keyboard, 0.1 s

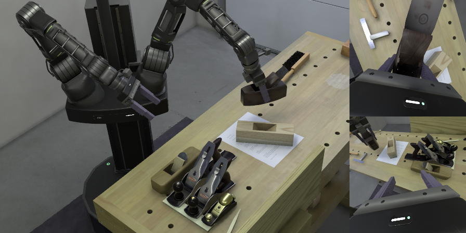R -173 1139 1464, 72 68 -15, -21 0 -98, 84. L 265 1213 1614, 31 95 9, 27 0 -96, 69. Camera 1349, -5 63 78, 100 8 0

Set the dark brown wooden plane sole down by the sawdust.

L> d21 f8 w7 e3 x10
